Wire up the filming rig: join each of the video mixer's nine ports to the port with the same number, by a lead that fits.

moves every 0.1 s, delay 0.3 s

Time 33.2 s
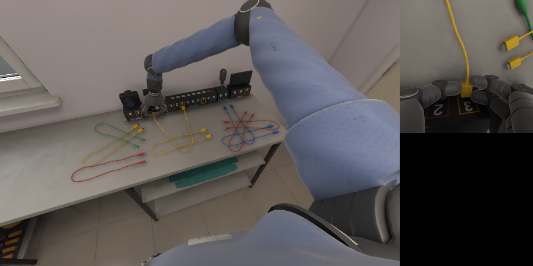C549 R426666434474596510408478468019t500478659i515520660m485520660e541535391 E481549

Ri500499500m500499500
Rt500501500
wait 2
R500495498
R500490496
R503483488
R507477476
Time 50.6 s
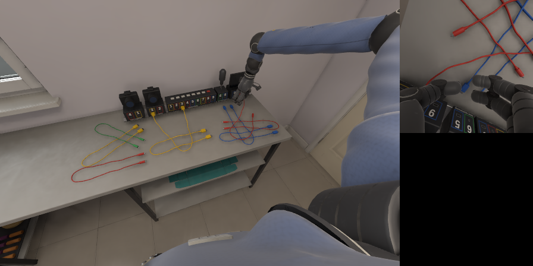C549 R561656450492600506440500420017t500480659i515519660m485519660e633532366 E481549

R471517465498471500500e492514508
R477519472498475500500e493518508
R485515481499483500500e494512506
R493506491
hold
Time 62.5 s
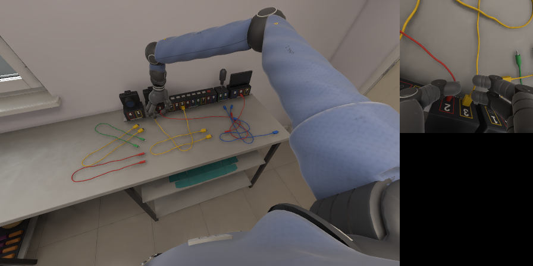C549 R439656422484599498435488425018t500479658i515519660m485519660e551538392 E481549

R490498478501457499500e473484496
R490499477501457499500e471485495
R489497478501457500500e468481493
R489498477500457500500
R489498477501457500500
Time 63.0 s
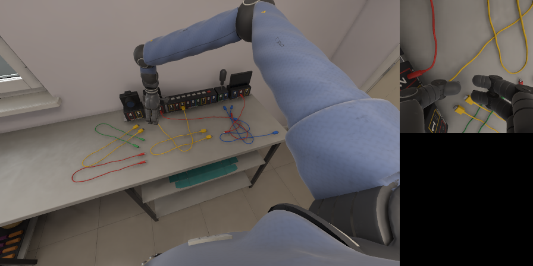C549 R434656410491599490510490401018t500479658i515519660m485519660e539530390 E481549

R489499477501457500500
R490499477501456501500
R490498477501457501500e470480488
R489498477500457501500
R489498477500457501500
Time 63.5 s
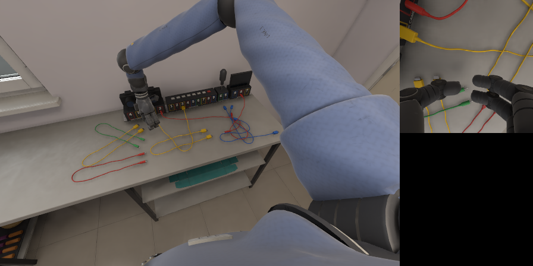C549 R428656397501599488583493445018t500479658i515519660m485519660e524519386 E481549

R490499477500457501500
R490498477500457501500e479496492
R490499477500457501500
R490500477499457501500
R489499476499457501500e483496492
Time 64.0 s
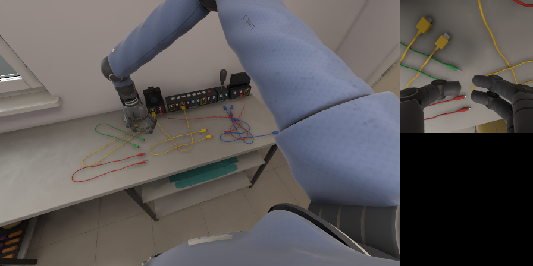C549 R423656386507599492597495522018t500479658i515519660m485519660e510510379 E481549

R489499477499457501500e484499493
R490503477499457501500e480494489
R490506479499457501500e480495489
R490508478498456501500e484505494
R492510480498457500500e483504493
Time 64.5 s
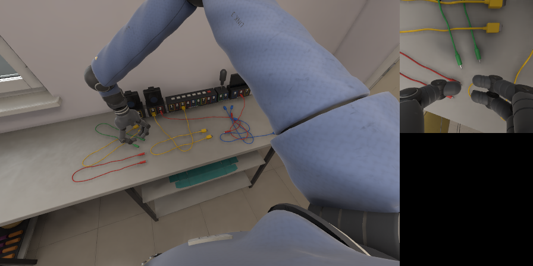C549 R418657374509600498551497586018t500479658i515519660m485519660e499505373 E481549

R492512481498458500500
R493511483499463500500
R494509485499469500500
R496505491499480500500
R498502497499492501500
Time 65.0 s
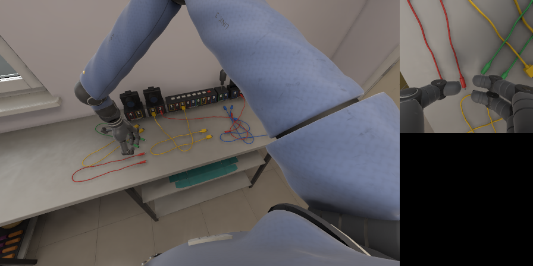C549 R414663365509600501485500599018t500479658i515519660m485519660e489504368 E481549

hold
R501499499500500500500
hold
R499508497501501500500
R497522495501502500500
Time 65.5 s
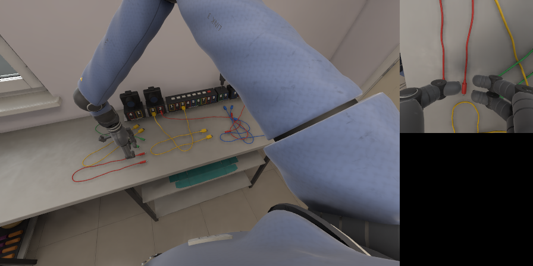C549 R413665363508600502467501594018t500479658i515519660m485519660e487503366 E481549

R497526495501501499500
R498520498
R503513500
R509507501
R513503502
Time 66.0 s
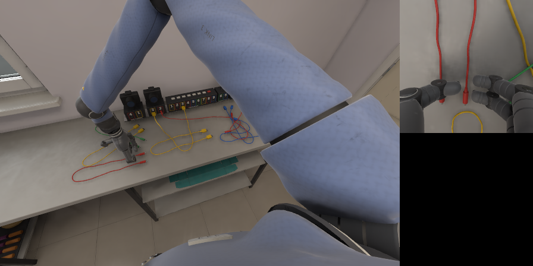C549 R413674362509600503468500595018t500479658i515519660m485519660e483510366 E481549

R515500504
R511499503
R505500501
hold
hold
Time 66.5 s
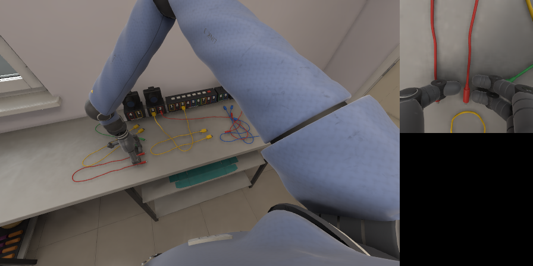C549 R418676364508600503468500595017t500479658i515519660m485519660e486511369 E481549

Ri500500501
hold
Rt500502500i500498501m500497500
Rt500505500i500496501m500495500
Ri500496501m500495500
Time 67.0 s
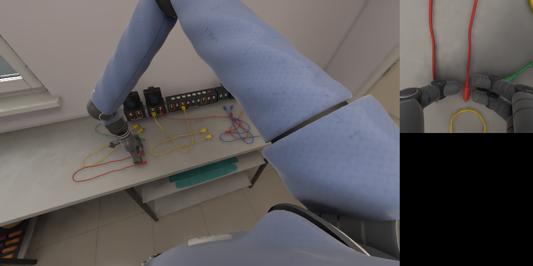C549 R418676364508600503468500595017t500479659i515519659m485519660e487511369 E481549

Rt500504500i500496501m500495500
Rt500503500i500495500m500495500
Rt500503500i500495500m500495500
Rt500498500i500495501m500500499
Ri500495500m500501499
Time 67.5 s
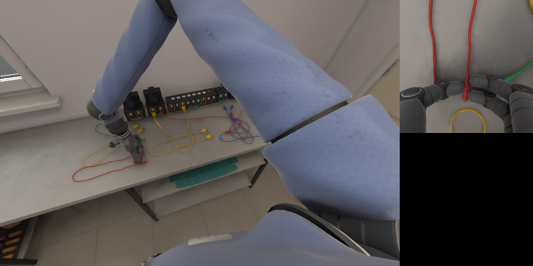C549 R418676364508600503468500595006t500485659i515513660m485513660e487511369 E481549

Ri500495500
Ri500495500
Ri500495500
Rt500503499i500499500m500499500
Rt500505498i500499499m500497499
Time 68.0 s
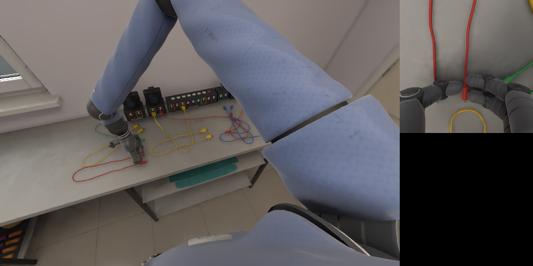C549 R418676364508600503468500595006t500482659i515508660m485513660e487511369 E481549

R500497498
R499494499t500505498i500498499
R499491499i500497498m500497499
R500490499
R500492499
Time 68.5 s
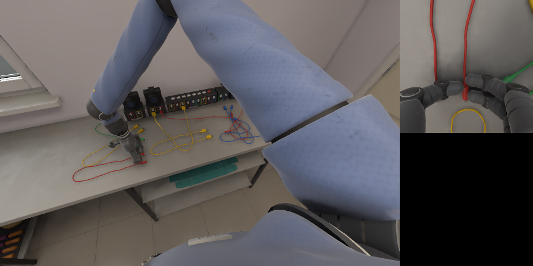C549 R418675364509600503468500595004t500484658i515508660m485513660e487510369 E481549

hold
hold
hold
hold
hold
R500500499
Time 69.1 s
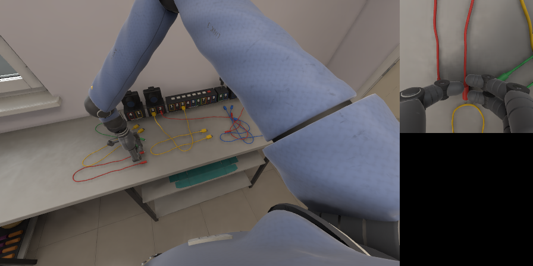C549 R419673364509600503468500595003t500485658i515508660m485513660e488508368 E481549

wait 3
R500496498
R500492499500501500500
R502483501500506500500
R505476504501513500500
R508471507501525500500
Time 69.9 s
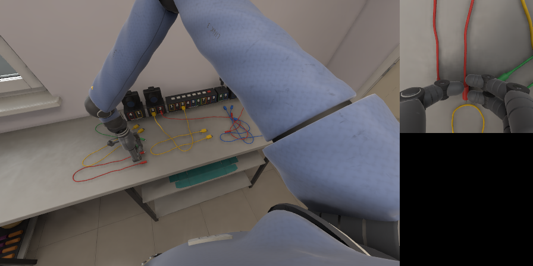C549 R419672364509600503468500595003t500485658i515508660m485513660e488507368 E481549

R512471510502537500500
R516476514502543500500e530500514
R520485517502543499500
R523492520501542499500
R524497521501542499500
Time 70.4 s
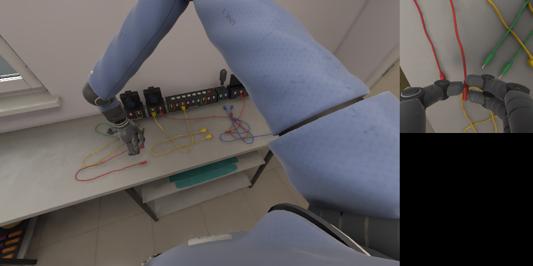C549 R423659368509600501512498599003t500485658i515508660m485513660e501503373 E481549

R525499522502543498500
R524500521502543498500
R523499521502543498500e532517514
R525500521501543498500e534517513
R525500521501543498500e536517512
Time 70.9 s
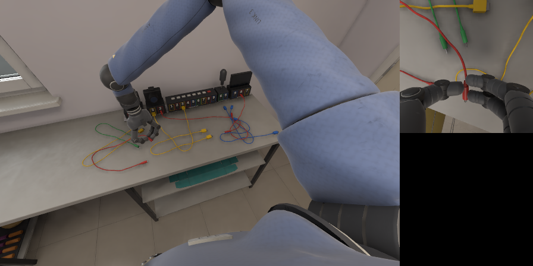C549 R436657380510599496579495561003t500485658i515508660m485513660e520510382 E481549

R525500521500542498500
R525500522500543498500
R525499522500543498500
R525499521500543498500
R525499521500543498500e538518505
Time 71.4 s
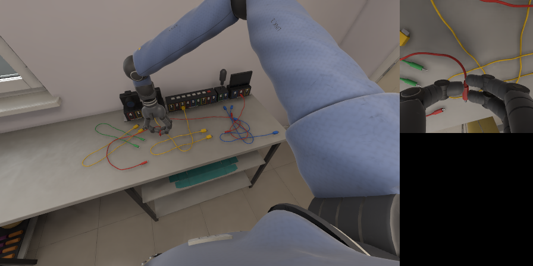C549 R449657392507599489599492485003t500485658i515508660m485513660e540519388 E481549

R525500521499543498500e538516503
R524499521499542499500
R525499521499543499500
R526500520499543499500
R526500521499544499500
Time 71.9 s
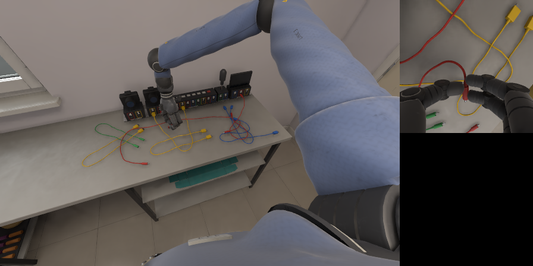C549 R462657404499599484557488419003t500485658i515508660m485513660e562527390 E481549

R524499521499542500500e539517496
R525499520499542501500e539516494
R525499520499543501500e538518493
R524500520499543501500e536518492
R521500523499543501500e532515492
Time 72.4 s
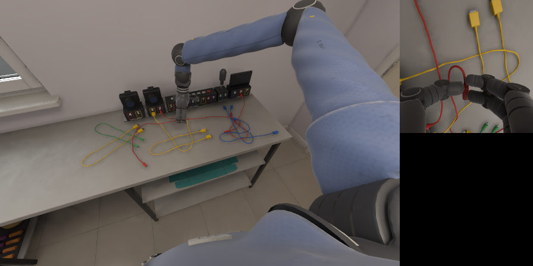C549 R476658416488598487482485403003t500485658i515508660m485513660e584537388 E481549

R514503525499543501500
R506504529500542501500
R497506530500535501500
R492508531500527501500
R489508529501515501500e482509506
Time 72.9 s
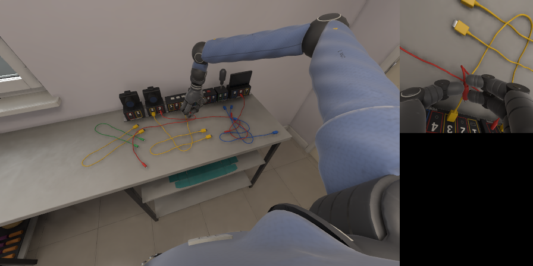C549 R486658430479598498418481446003t500485658i515508660m485513660e597545385 E481549

R490508526
R492506518
R495508509
R497502504i500497499
R498499500
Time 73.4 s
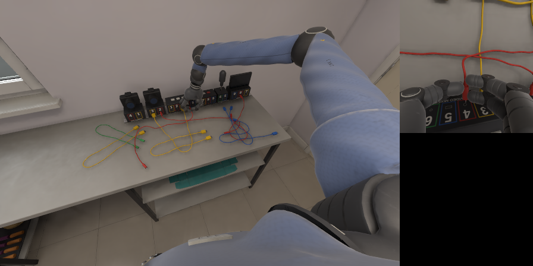C549 R483666445478597504405480476003t500485658i515508660m485513660e590552388 E481549

hold
hold
hold
hold
hold
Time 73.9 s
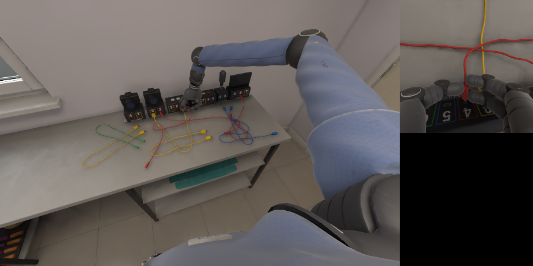C549 R482667447478597505405480476003t500485658i515508661m485513660e589553388 E481549

hold
hold
hold
R499500501500499500500
R499502503501498499500
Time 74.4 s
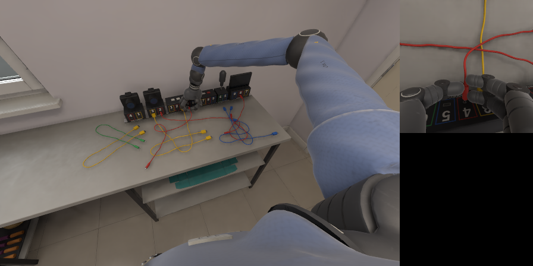C549 R482667447478597505405480475003t500485658i515508661m485513660e589553388 E481549

R498503504
R498502503
R498502501500500500500
R499501500
R499499501t500504498m500497498
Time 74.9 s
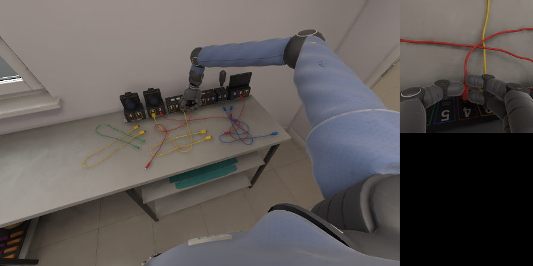C549 R481669449479598505405481474003t500485658i515508661m485513660e587553388 E481549

R499498503i500496497m500496498
Rt500505498i500495497
Rm500495498
Rt500506497
Ri500494497m500494498
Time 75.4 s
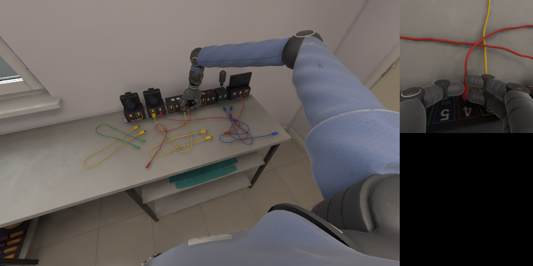C549 R481669450479598505406481473003t500485659i515508660m485513660e586554389 E481549

Rt500507496m500494497
R499498500t500508496i500493496m500493497
hold
R499497500t500509495
Ri500492495m500492496
R499497501
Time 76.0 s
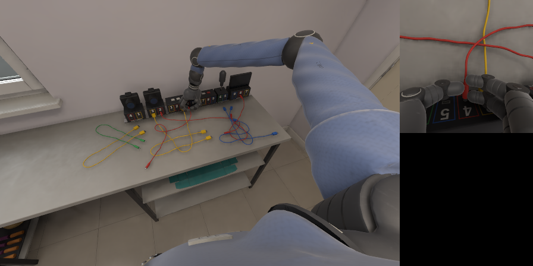C549 R481669450479598505406481473003t500485659i515508661m485513660e586554389 E481549

Rt500510494i500491495m500491495
R498497503
R497498506
R497497507t500512493i500490494m500490495
R497497507
R497497506
